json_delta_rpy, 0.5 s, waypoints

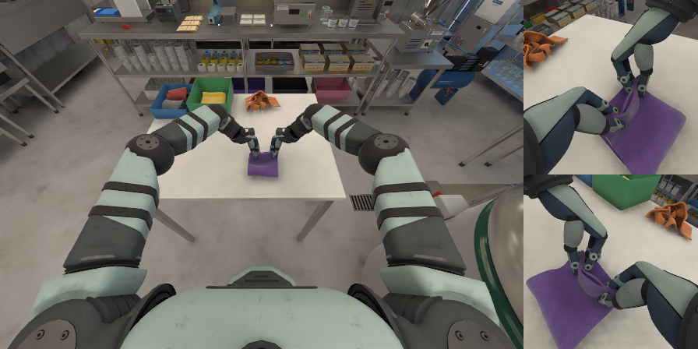R 609 -43 843, -44 36 -82, 89 33 -33, 2, tips 11 29 106, 17 43 106, 3 43 106, -11 38 102. L 606 18 842, -45 -36 -82, -88 34 34, 0, tips 13 -29 106, 20 -41 105, 6 -42 107, -10 -38 102. Base. Head 0 56. Camera 129 0 1409, 56 0 -83, 0 -100 0

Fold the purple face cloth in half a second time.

{"right": {"position": {"x": 4.0, "y": 0.0, "z": -3.8}, "rotation": {"roll": 0.0, "pitch": 0.6, "yaw": 0.0}, "grip": 0.00, "thumb": {"thumb_x": 3.6, "thumb_y": 27.8, "thumb_z": -11.0}, "index": {"index_x": -1.0, "index_y": -13.7, "index_z": -5.6}, "middle": {"middle_x": 0.1, "middle_y": -6.5, "middle_z": -3.0}, "ring": {"ring_x": 0.1, "ring_y": 0.5, "ring_z": -0.1}}, "left": {"position": {"x": 3.2, "y": -0.4, "z": -3.8}, "rotation": {"roll": 0.1, "pitch": 0.1, "yaw": 0.3}, "thumb": {"thumb_x": 2.2, "thumb_y": -26.4, "thumb_z": -10.3}, "index": {"index_x": -4.1, "index_y": 13.0, "index_z": -5.7}, "middle": {"middle_x": -1.1, "middle_y": 8.6, "middle_z": -4.4}, "ring": {"ring_x": -0.5, "ring_y": -0.1, "ring_z": -0.4}}, "base": {"forward": -0.1, "left": 0.0, "turn_left": 0.0}}
